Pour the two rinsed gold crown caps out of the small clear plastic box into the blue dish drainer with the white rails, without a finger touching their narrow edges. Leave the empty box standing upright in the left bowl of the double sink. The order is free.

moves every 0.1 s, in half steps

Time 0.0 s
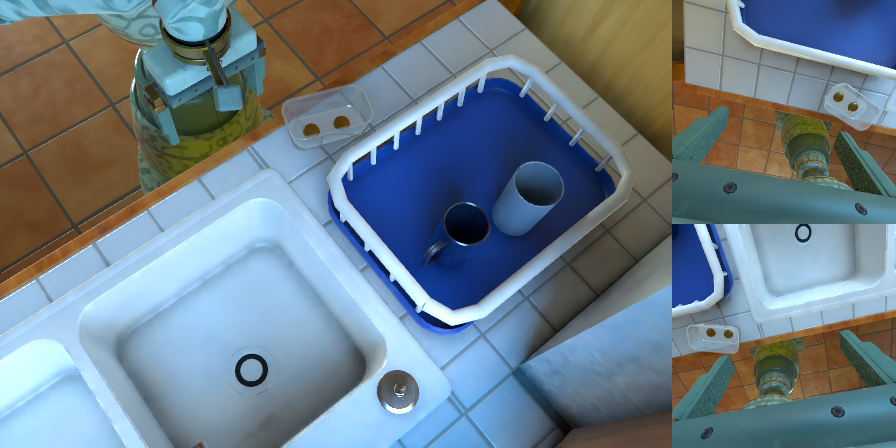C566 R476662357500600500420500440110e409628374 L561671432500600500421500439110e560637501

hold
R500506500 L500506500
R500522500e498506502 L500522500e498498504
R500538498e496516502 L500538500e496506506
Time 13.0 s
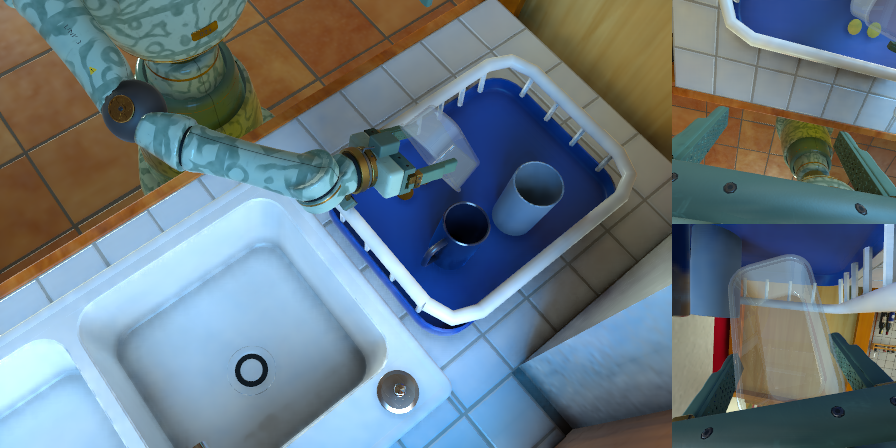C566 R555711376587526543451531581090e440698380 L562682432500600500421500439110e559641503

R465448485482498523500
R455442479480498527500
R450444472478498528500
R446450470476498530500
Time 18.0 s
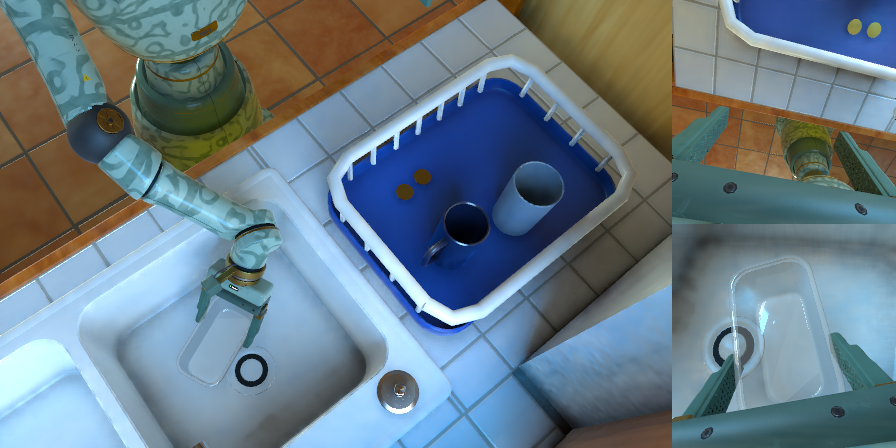C566 R468784318471576442412502547090e428702373 L561682432500600500421500439110e559641503

hold
R500498500500500500520
hold
hold
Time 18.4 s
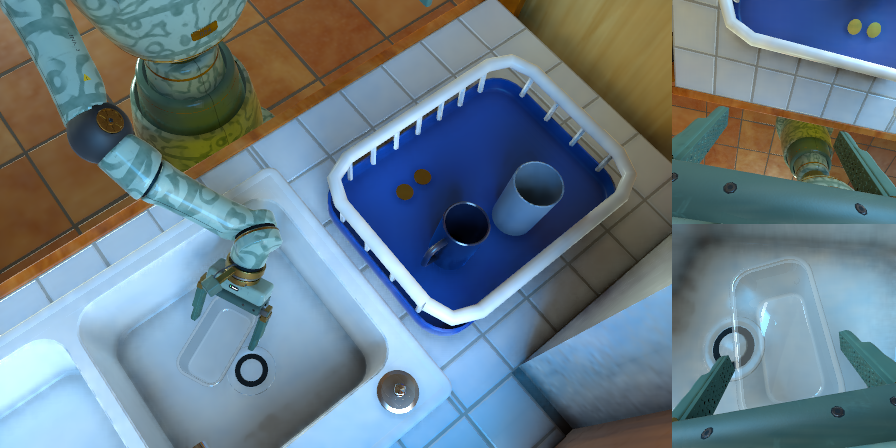C566 R468784318471576442412502547110e428702373 L561682432500600500421500439110e559641503

hold
R498490502
R500472504
R502450506
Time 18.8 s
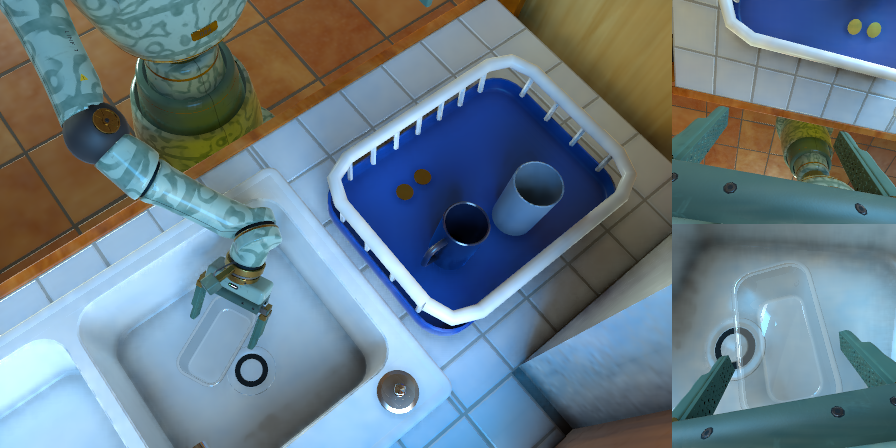C566 R468781318472576442411503546110e426700372 L561682432500600500421500439110e559641503

R502432506
R502418506
R502408506e478438478
R502402506e479434482
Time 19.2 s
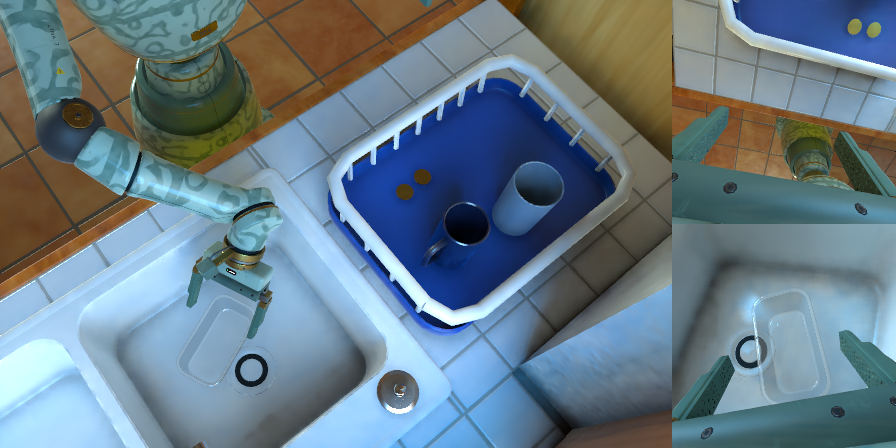C566 R469767319472576441411503546110e421689367 L561682432500600500421500439110e559641503

R502402506e481438487
R501402508e485442491
R501404508e486446493
R503410508e490448497
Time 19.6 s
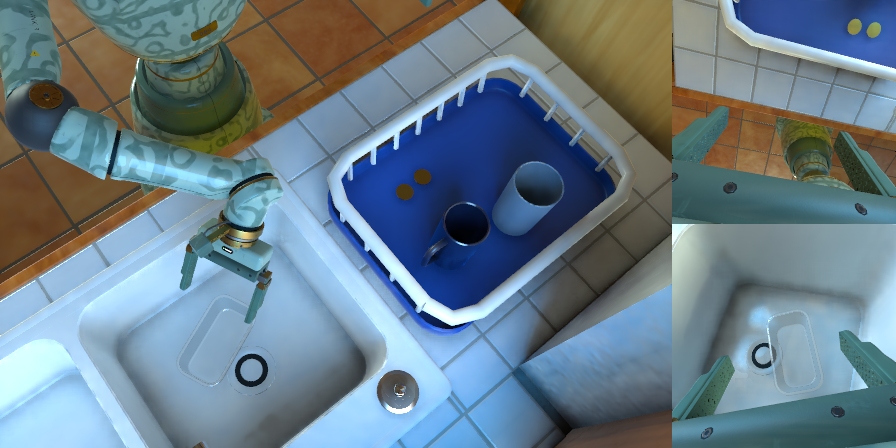C566 R469743321472576441411503546110e417676364 L561682432500600500421500439110e559641503

R503426510
R504450506
R500478504
hold
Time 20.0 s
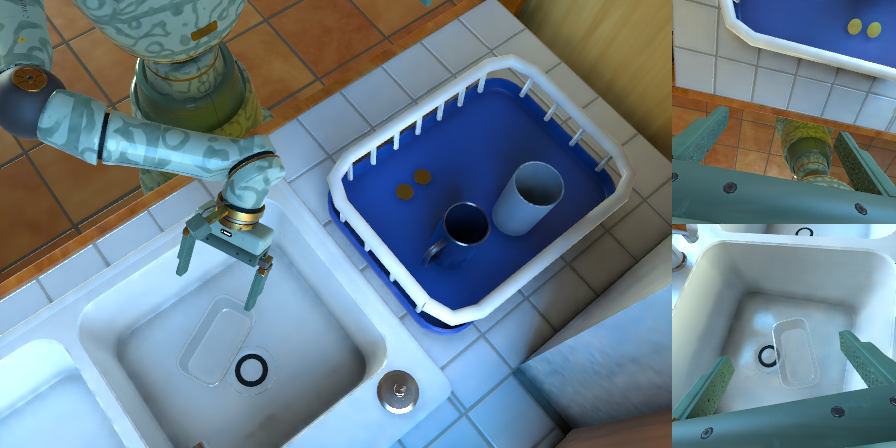C566 R470733322472576442411503546110e416670364 L561682432500600500421500439110e559641503

hold
R500498500
hold
hold
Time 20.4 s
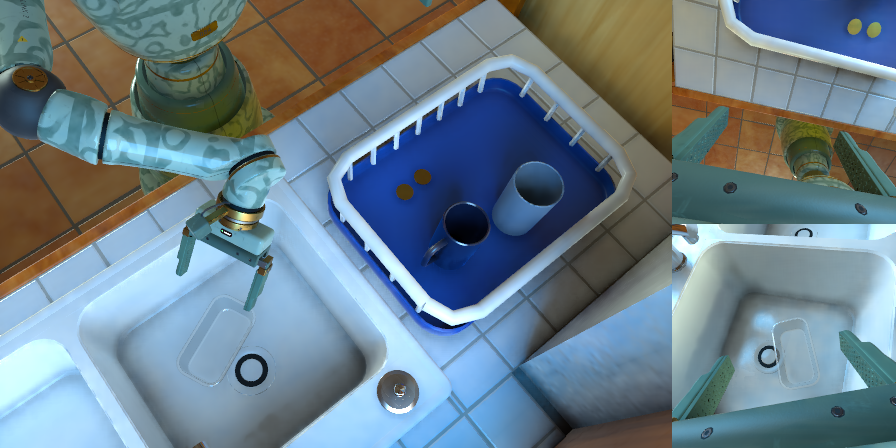C566 R470733322472576442412503547110e417670364 L561682432500600500421500439110e559641503

hold
hold
hold
hold
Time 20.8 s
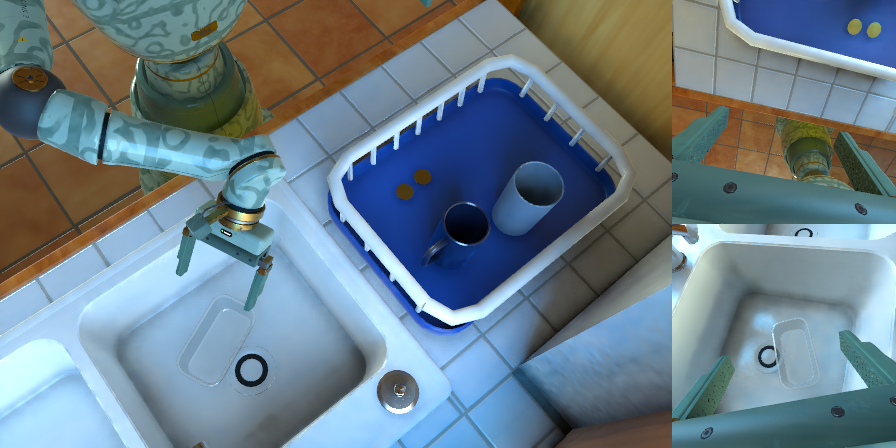C566 R470733322472576442412503547110e417670364 L561682432500600500421500439110e559641503

hold
hold
hold
hold
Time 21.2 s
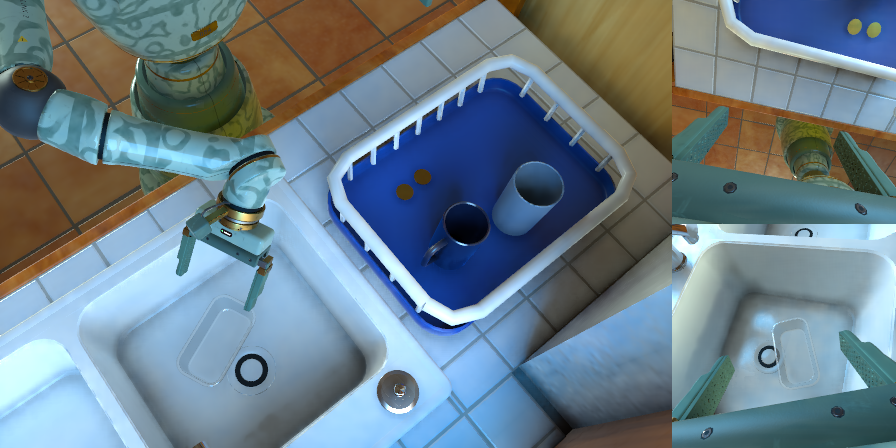C566 R470733322472576442412503547110e417670364 L561682432500600500421500439110e559641503

done
